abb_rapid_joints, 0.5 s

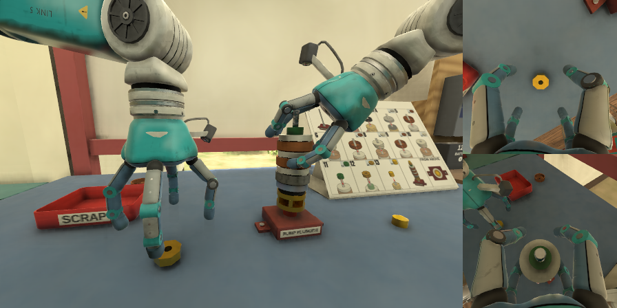R joints 87 62 -72 120 -93 37 -34, 455 -41 151, 27 72 -64, 52 -67 -53, 67, tips 0 -37 123, 37 0 123, 0 44 124, -44 0 124. L joints 101 52 -87 125 -82 75 21, 353 125 62, 0 0 -100, 32 -95 0, 95, tips 0 54 123, 54 0 123, 0 -54 123, -54 0 123. Torso joints 332. Base. Head 8 10. Camera 170 13 179, 98 14 -17, 14 -99 0
T_ROB_R: MoveAbsJ [87.4,61.7,-72.5,120.2,-93.2,37.5,-33.8], vmax, fine, tool0;
T_ROB_R: g_MoveTo 67.4;
T_ROB_R: Set_thumb [0.0,-37.0,123.1];
T_ROB_R: Set_index [36.8,0.0,123.2];
T_ROB_R: Set_middle [0.0,43.8,123.9];
T_ROB_R: Set_ring [-43.9,0.0,124.0];
T_ROB_L: MoveAbsJ [100.9,51.8,-86.8,124.8,-82.3,75.4,20.8], vmax, fine, tool0;
T_ROB_L: g_MoveTo 94.9;
T_ROB_L: Set_thumb [0.0,54.4,123.2];
T_ROB_L: Set_index [54.3,0.0,123.3];
T_ROB_L: Set_middle [0.0,-53.9,123.4];
T_ROB_L: Set_ring [-54.4,0.0,123.3];
Set_torso [331.5];
Set_base [0.0,0.0,0.0];
Set_head [8.0,9.6];

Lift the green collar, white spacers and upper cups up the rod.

T_ROB_R: MoveAbsJ [92.3,63.2,-70.2,119.2,-85.6,40.6,-35.9], vmax, fine, tool0;
T_ROB_R: g_MoveTo 52.7;
T_ROB_R: Set_thumb [0.0,-36.9,123.1];
T_ROB_R: Set_index [36.6,0.0,123.3];
T_ROB_R: Set_middle [0.0,19.4,118.4];
T_ROB_R: Set_ring [-16.9,0.0,117.4];
T_ROB_L: g_MoveTo 95.4;
T_ROB_L: Set_thumb [0.0,54.6,123.2];
T_ROB_L: Set_index [55.1,0.0,123.0];
T_ROB_L: Set_middle [0.0,-54.3,123.4];
T_ROB_L: Set_ring [-55.2,0.0,123.0];
